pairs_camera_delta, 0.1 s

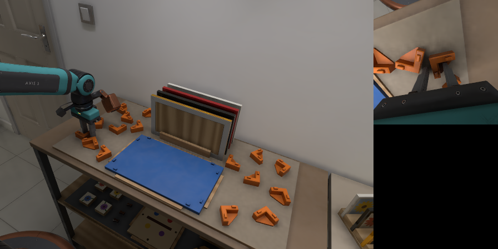R -400 35 964, -8 81 58, -85 -35 38, 36. Camera 645, 8 -82 -57

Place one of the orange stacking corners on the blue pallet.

position x=-1 y=+0 z=+0 grip=-36
